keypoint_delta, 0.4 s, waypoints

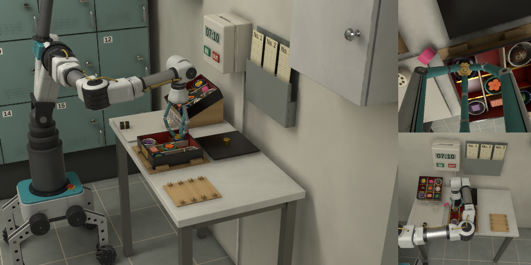R -83 997 2098, -1 100 -1, -39 -1 -92, 22, tips 0 -17 199, 15 9 199, -15 9 199. Base. Camera 1047, 0 43 90, 100 0 0

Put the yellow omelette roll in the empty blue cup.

R500501499495500487506500514i498498499m502498499 B500500500
